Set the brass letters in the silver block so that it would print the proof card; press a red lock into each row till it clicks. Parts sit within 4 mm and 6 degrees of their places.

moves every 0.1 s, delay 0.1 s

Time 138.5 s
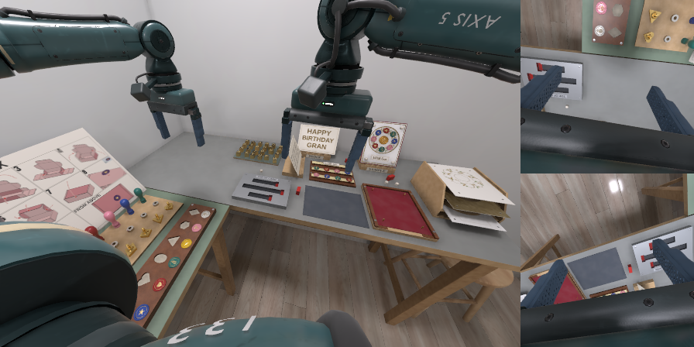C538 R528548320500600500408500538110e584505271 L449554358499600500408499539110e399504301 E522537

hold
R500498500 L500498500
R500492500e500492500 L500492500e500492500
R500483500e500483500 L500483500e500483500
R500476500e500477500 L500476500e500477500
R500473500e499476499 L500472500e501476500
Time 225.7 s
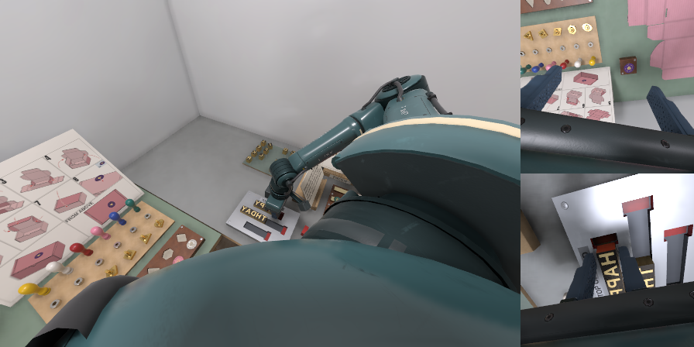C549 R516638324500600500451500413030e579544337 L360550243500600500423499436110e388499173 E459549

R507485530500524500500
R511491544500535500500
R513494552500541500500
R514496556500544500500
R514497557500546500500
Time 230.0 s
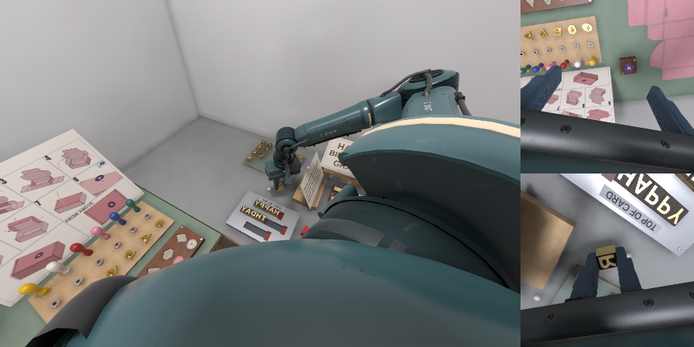C549 R518632340500600500410500457023e583541335 L360550243500600500423499436110e388499174 E459549

R485502447500463500500
R486504454500468500500e476503514
R489507464500475500500
R492508477499484500500
R496509487499492500500
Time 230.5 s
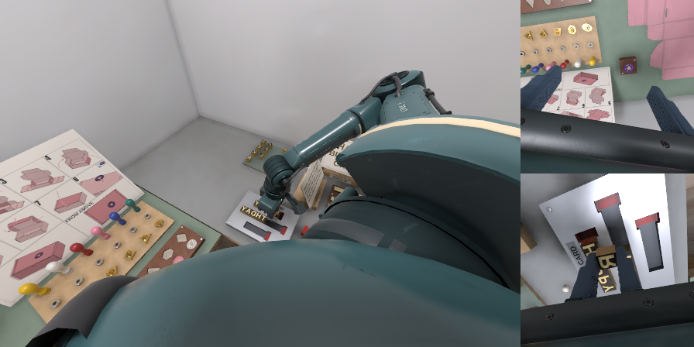C549 R511634318500600501445501416023e574543340 L360550243500600500423499436110e388499174 E459549

R499505496500497500500
R500502499
hold
hold
R498506501494500503500
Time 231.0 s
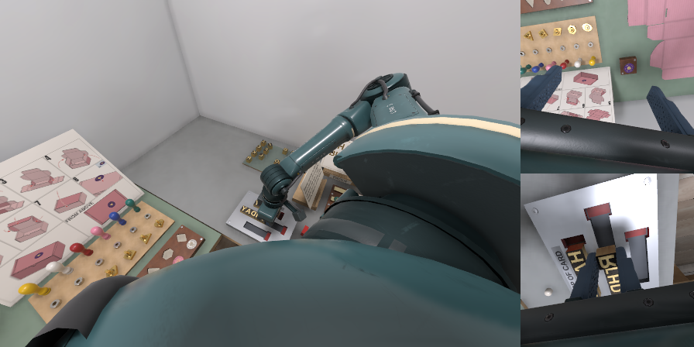C549 R510636314500600500452500412023e570545341 L360550243500600500423499436110e388499174 E459549

R496512502490500505500
R497511503492500504500
R499506502
R501502502
R501501502502500500500
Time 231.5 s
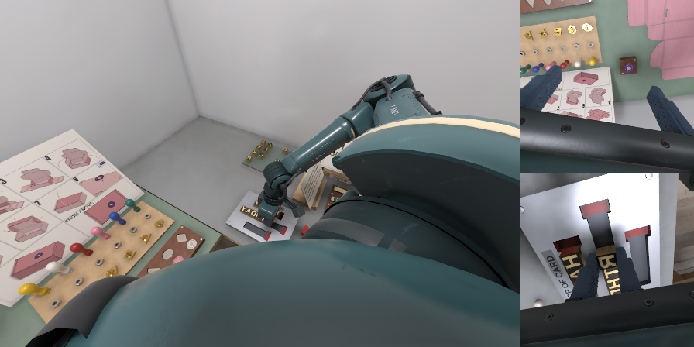C549 R509641315495599490452489413023e572546340 L360550243500600500423499436110e388499174 E459549

R501502501504500498500
R500504500506500496500
R499506500506501496500
R499505500505501498500
R498503500503500499500
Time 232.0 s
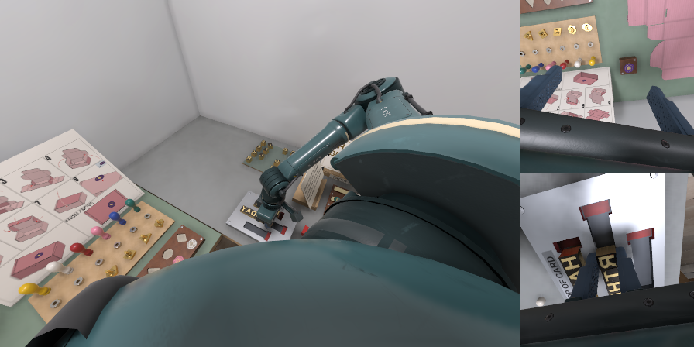C549 R509642315499600498452498413023e568547342 L360550243500600500423499436110e388499173 E459549

R499501501
R499501501
hold
hold
R499500500500500500510
R499500500500500500507
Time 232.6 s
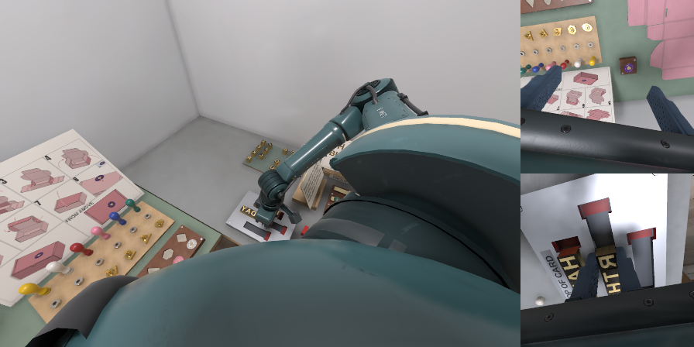C549 R509643316500600499452499412023e566548342 L360550243500600500423499436110e388499174 E459549

hold
hold
R501494500
R501483500
R500478510501502501500
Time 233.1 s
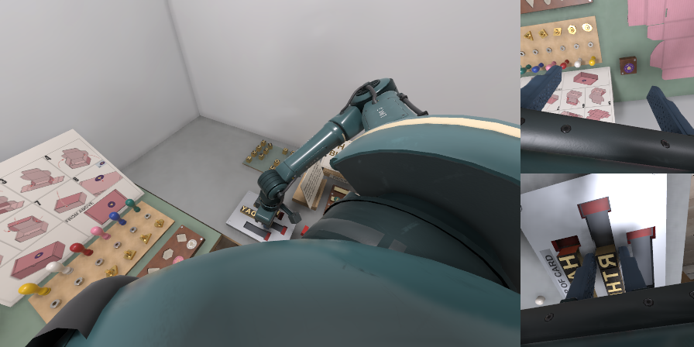C549 R509642316500600499452499412030e567548342 L360550243500600500423499436110e388499173 E459549

R500482526502506503500
R501489543503510504496
R502494555503513505500
R502496562504515506500
R502496565505516506500
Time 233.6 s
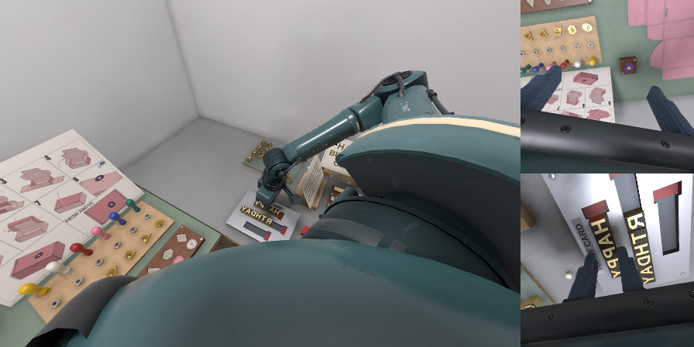C549 R509634332495600503441500419026e577543338 L360550243500600500423499436110e388499174 E459549

R502496565506516506500
R503497566506516505500e499496501
R503498566506516505500e493497504
R503497566507516505500
R503497565507515504500
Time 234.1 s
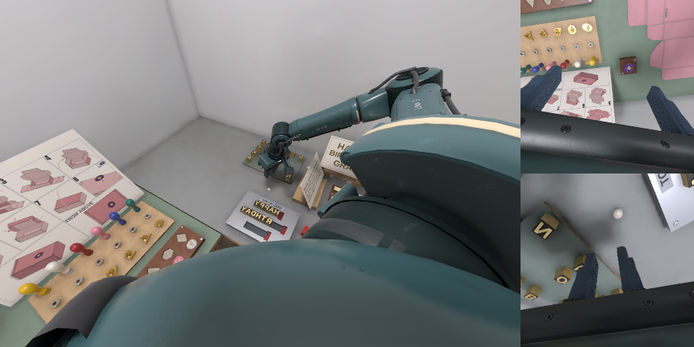C549 R511633366487598516420500440026e579541337 L360550243500600500423499436110e388499174 E459549

R503497565507515503500
R503497565507516503500
R503497564508516503500
R504500560507514503500
R503503550506512502500
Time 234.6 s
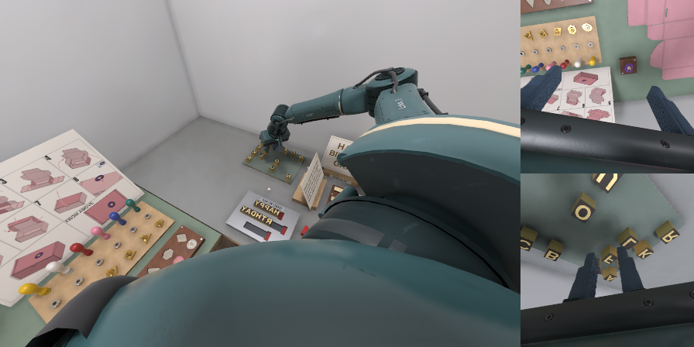C549 R513631401488594532406500465026e569543342 L360550243500600500423499436110e388499174 E459549

R502506536505509501500
R501508521503505500500
R501508509502502500500
R500504503
hold
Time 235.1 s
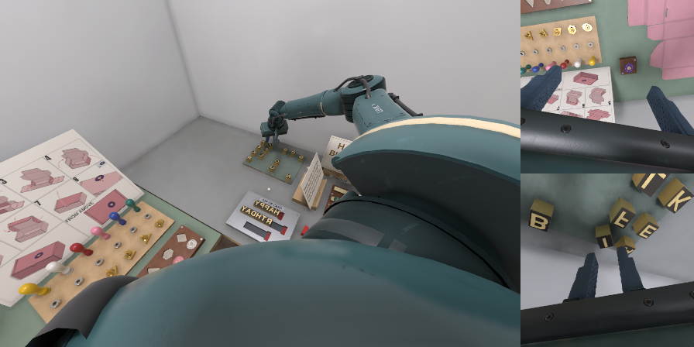C549 R514634418491591540402500479026e560547345 L360550243500600500423499436110e388500173 E459549

hold
R499509500
R500518501
R500521501
R500517501e490507501
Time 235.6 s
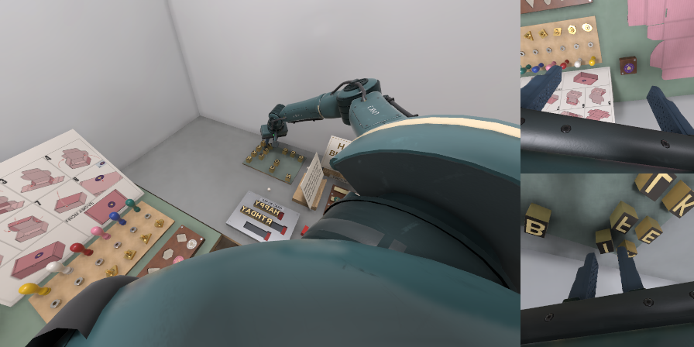C549 R514638418491591540402500479026e558549345 L360550243500600500423499436110e388500174 E459549

R499510500
R500503500500500500500
hold
hold
R500500500500500500474
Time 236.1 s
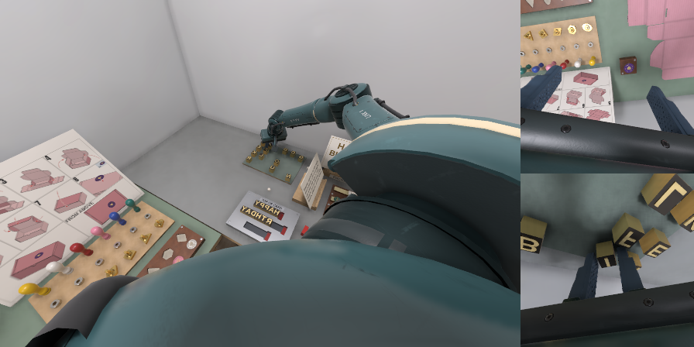C549 R514643419491591540402500479026e555551345 L360550243500600500423499436110e388499174 E459549

hold
hold
hold
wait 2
R500482500
R500467497
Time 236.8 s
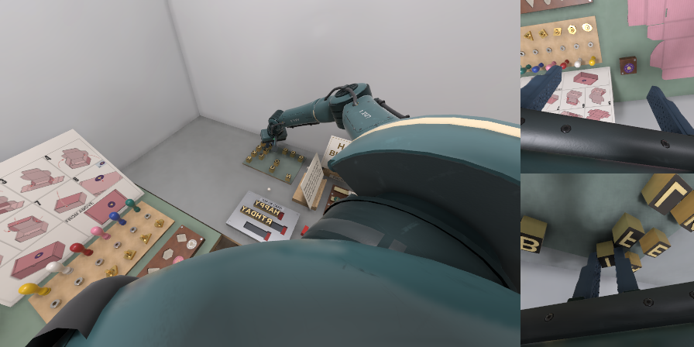C549 R514643419491591540402500479019e555551345 L360550243500600500423499436110e388499174 E459549

R501469484500503500500
R501483468500506500500
R502493455500509500500
R502498446499511500500
R502500441499512500500
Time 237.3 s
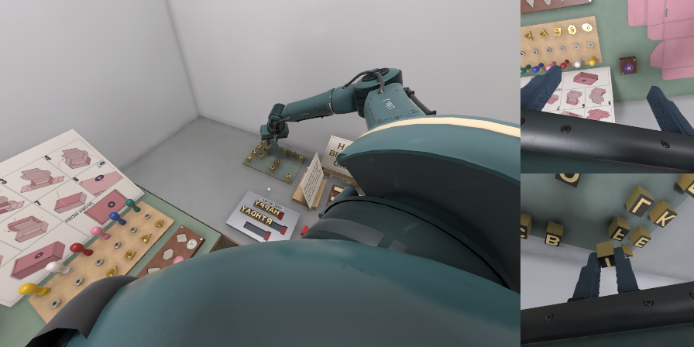C549 R515631404496591541401500488019e569542342 L360550243500600500423499436110e388499173 E459549

R502500440500512500500
R502500439500512500500
R502501438499512500500
R502501438499512500500
R502501438500512500500e500503500
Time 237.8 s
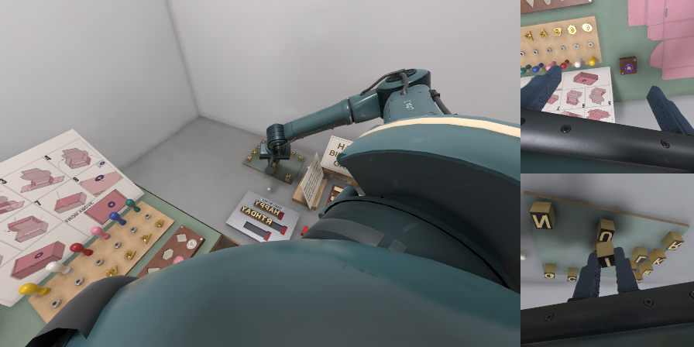C549 R515631372504591541400500510019e577543338 L360550243500600500423499436110e388499174 E459549

R501501439500512500500e494504503
R501501439499512500500e487507505
R502501438499512500500e483508507
R502502438500512500500e478513509
R502501440500512500500
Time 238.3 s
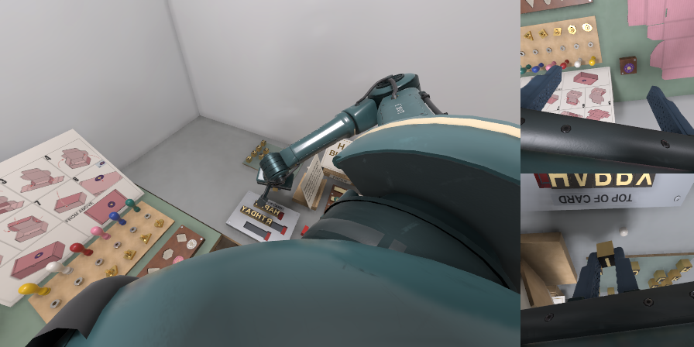C549 R516631342512591539404500529019e572545340 L360550243500600500423499436110e388499174 E459549

R502502441499512500500
R501504448499510500500
R501507459500508500500
R501509474500506500500
R500509486
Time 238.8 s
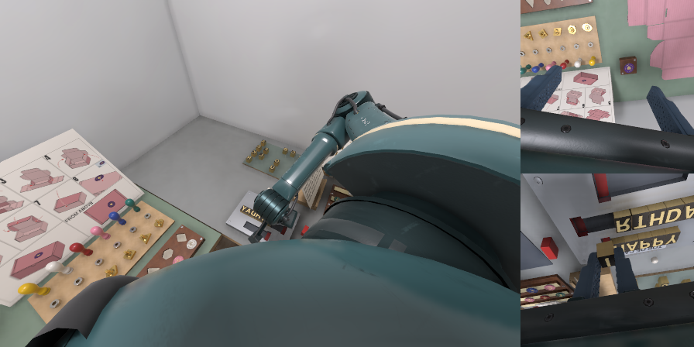C549 R516633315519591536411500546019e557557343 L360549243500600500423499436110e388499174 E459549

R500506495
hold
hold
hold
R498506501505500497500
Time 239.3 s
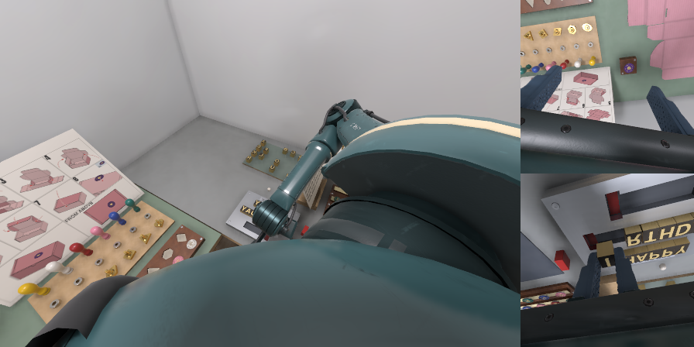C549 R517635311520591536412500548019e554560343 L360549243500600500423499436110e388499174 E459549

R497512502510500495500
R497511501508499496500
R498506500
R499502499500500500500
R499502498498500500500
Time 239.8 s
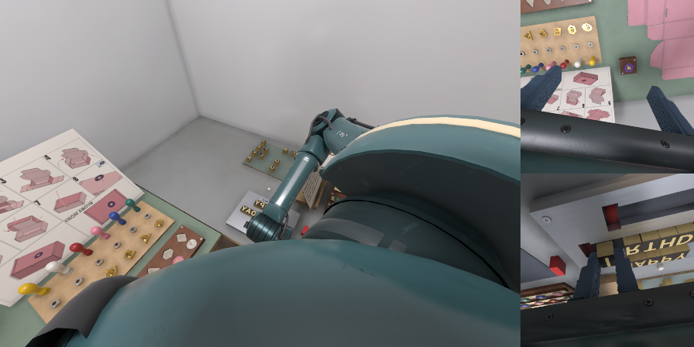C549 R515639311524586544412500548019e546566342 L360549243500600500423499436110e388499174 E459549

R499502499496500502500
R500504500494500503500
R500507500493500504500
R500507500494500503500
hold
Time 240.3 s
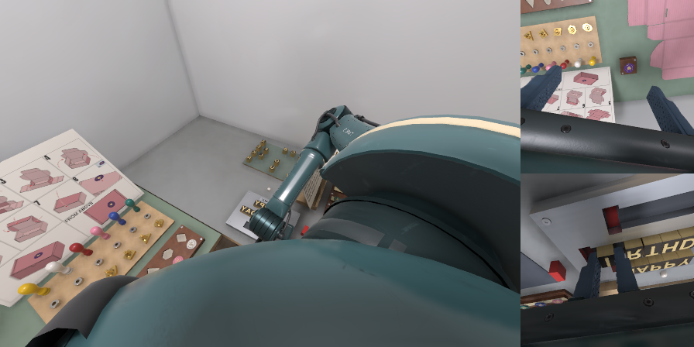C549 R516641311521590537412501548019e550564342 L360549243500600500423499436110e388499173 E459549

hold
hold
R499500499500500500510
R499500499500500500504
hold
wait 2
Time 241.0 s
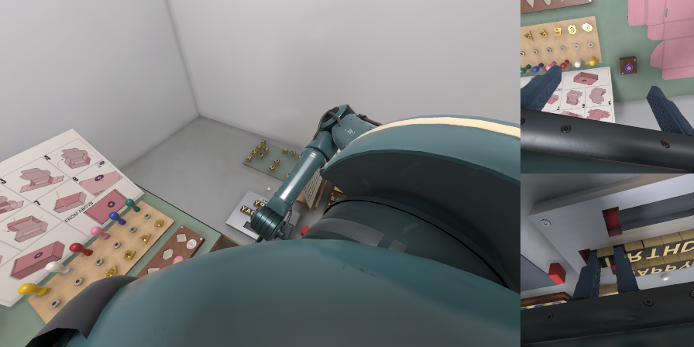C549 R516642312521591536412501548019e551563342 L360549243500600500423499436110e388499173 E459549

hold
R500498500
R501489500
R499477502
R492468510
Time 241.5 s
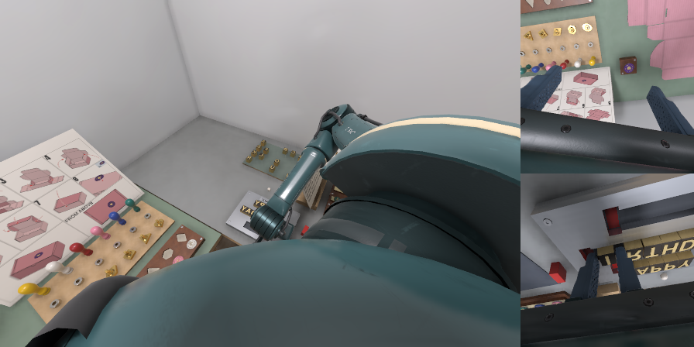C549 R515640311520591536412501548023e552562343 L360549243500600500423499436110e388499174 E459549

R484466519
R480470523
R481478522
R486489516e497487504
R492498509
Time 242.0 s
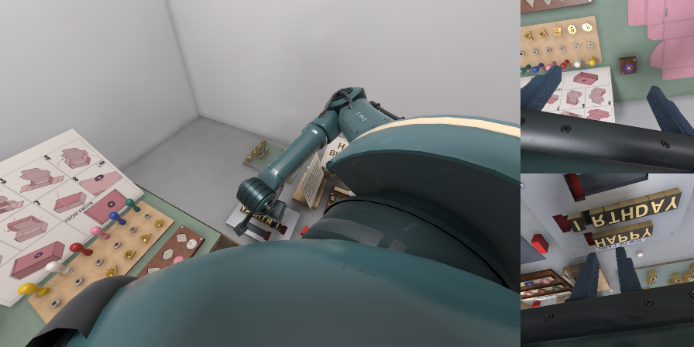C549 R508625320520591536412501548023e553553345 L360549243500600500423499436110e388499174 E459549

R497502504
hold
hold
R500500499
R501500502499501501500
R505501514498508502500
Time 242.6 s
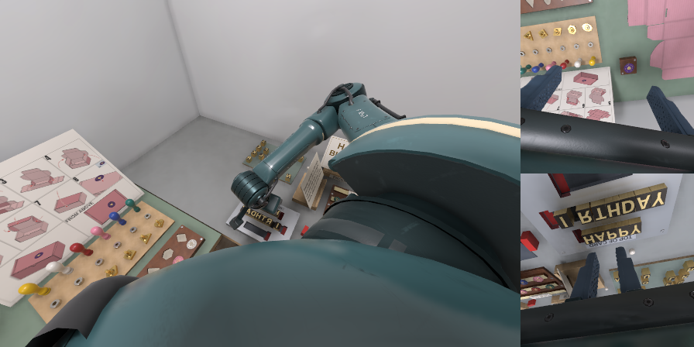C549 R506625323520591536412501548023e552551346 L360550243500600500423499436110e388499174 E459549

R510502529497516502500
R514504541495522503500
R516504549495526505507
R518504553495528506500
R518504554496529506500
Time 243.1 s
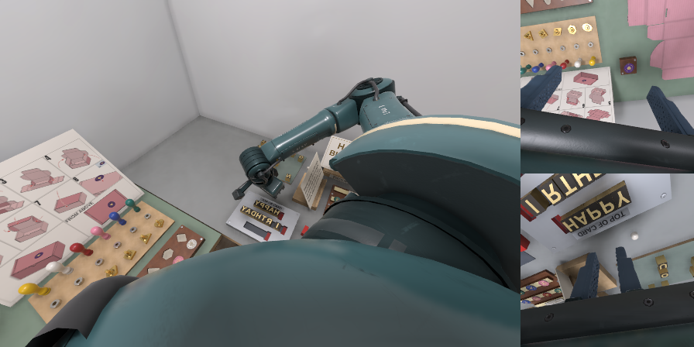C549 R513626341525595521435500576027e569546342 L360550243500600500423499436110e388499174 E459549

R517504555496530507500
R516504555497529508500
R516504555498529508500
R517504556499530508500
R516504556500530508500e494500503
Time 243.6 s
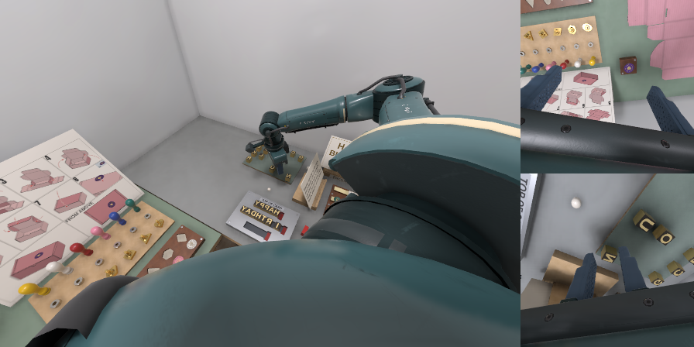C549 R521628368519598504478501598030e574545339 L360550243500600500423499436110e388499174 E459549

R515504556500530508500
R515504557501529507500
R515505555502528507500
R513508548503524506500
R511510538503519504500
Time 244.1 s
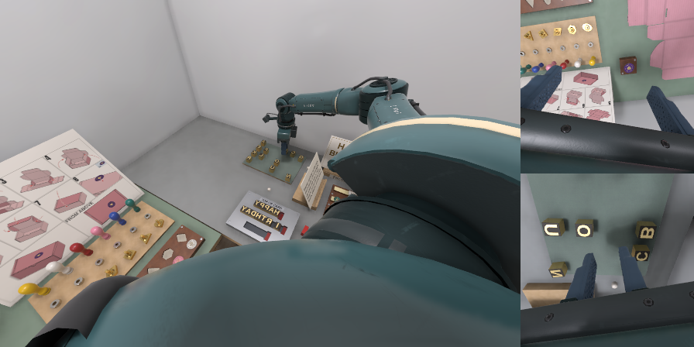C549 R530631397505600497532501595030e567548342 L360550243500600500423499436110e388499173 E459549

R507511524502512502500
R503510512502506501500
R501506505501503501500
R500502501
hold
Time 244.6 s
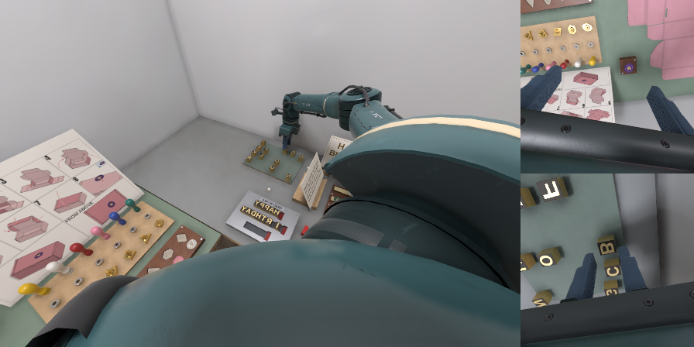C549 R533635409500600500551500586030e559553344 L360550243500600500423499436110e388499174 E459549

hold
R500509500
R500517500
R499520500
R499517500
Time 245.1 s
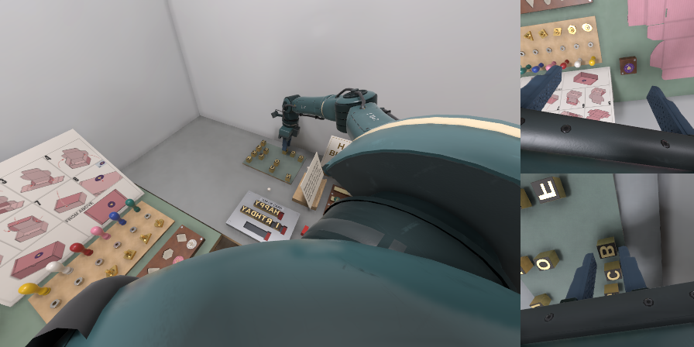C549 R533639409500600500551500586030e557555344 L360550243500600500423499436110e388499174 E459549

R500510500
hold
hold
R500500500500500500470
hold
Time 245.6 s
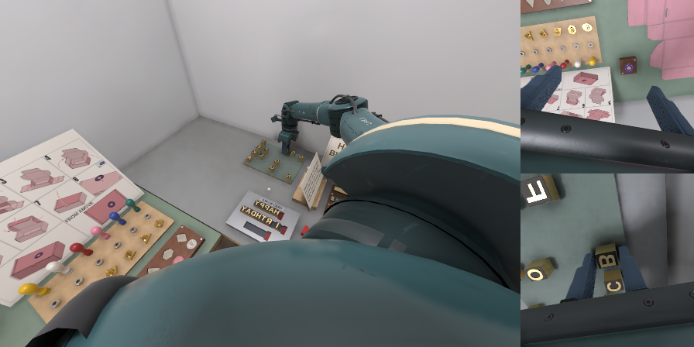C549 R533643409500600500551500586030e554557344 L360550243500600500423499436110e388499174 E459549

hold
hold
hold
hold
R500483500
R499467497
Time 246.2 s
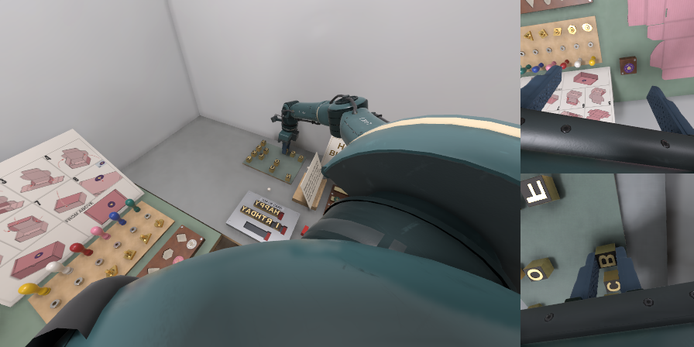C549 R533643409500600500551500586023e554558344 L360550243500600500423499436110e388499174 E459549

R493469484
R484483467
R478493453
R475497445
R476499439500499500500
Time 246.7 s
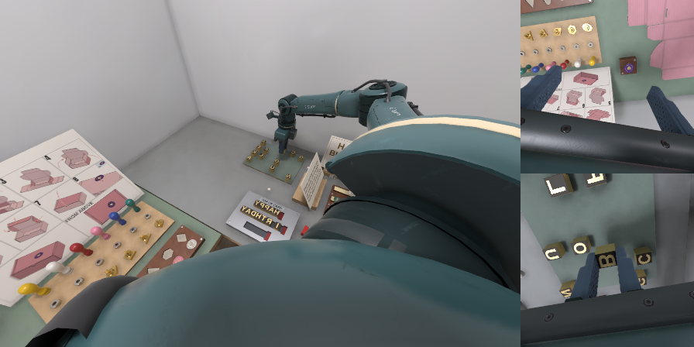C549 R526632394500600500551500586023e569548341 L360550243500600500423499436110e388499173 E459549

R478500436e517493493
R482501435499499500500e513494494
R485501434
R491501433
R496500432
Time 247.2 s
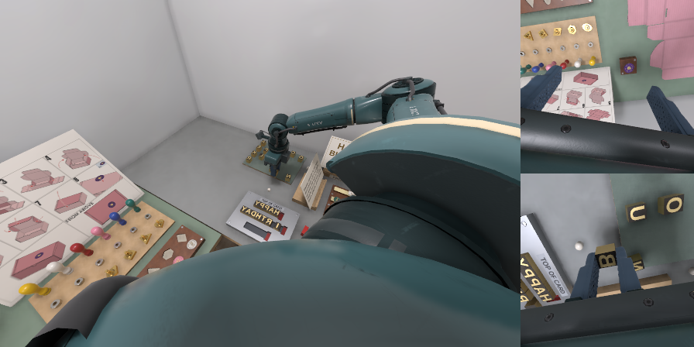C549 R516632360500600500550499587023e579545337 L360550243500600500423499436110e388500173 E459549

R501500433499499500500
R506501433
R511501434
R513501436
R512504445500499500500
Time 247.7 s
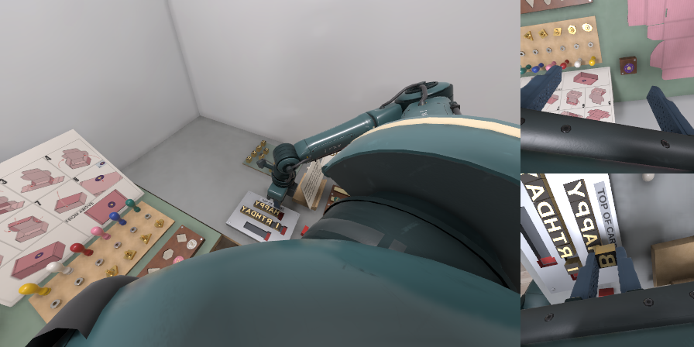C549 R518632326500600500549500587023e585546333 L360550243500600500423499436110e388500174 E459549

R511507454
R507509471
R504509484
R502506494
R501502498
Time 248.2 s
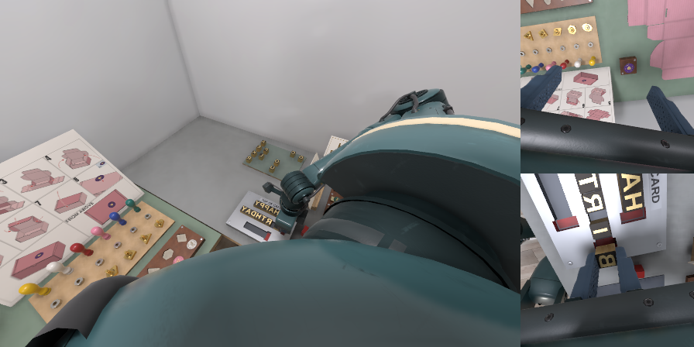C549 R522636308500600500548500588023e586549332 L360550243500600500423499436110e388500173 E459549

hold
hold
R497506501494499502500
R494511502490499504500
R494509503492500503500
R496503502e497498503
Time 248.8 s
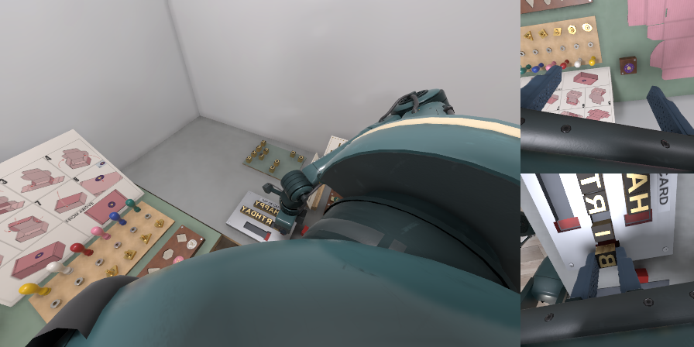C549 R521639308497600493547508588023e586549332 L360550243500600500423499436110e388500174 E459549

R498501502
R500502501
R501503501
R502502502501500500500
R501503501504500498500
